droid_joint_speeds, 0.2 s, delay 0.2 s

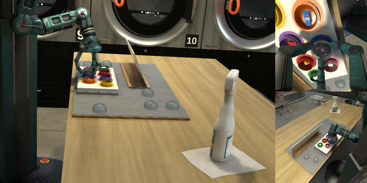R joints -51 -24 129 -37 -89 -115, 244 98 68, 0 0 -100, -95 32 0, 47, tips 0 -30 151, 29 17 151, -28 16 152. Torso joints 736. Base. Camera 1205 -1396 560, -41 86 -31, 89 45 8

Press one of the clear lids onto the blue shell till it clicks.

[-0.01, -0.01, 0.00, 0.00, 0.00, 0.01, 0.78, 0.000, 0.000, 0.000, 0.000, 0.000, 0.000, 0.000, 0.000, 0.000, 0.001, 0.000, 0.000, 0.00]
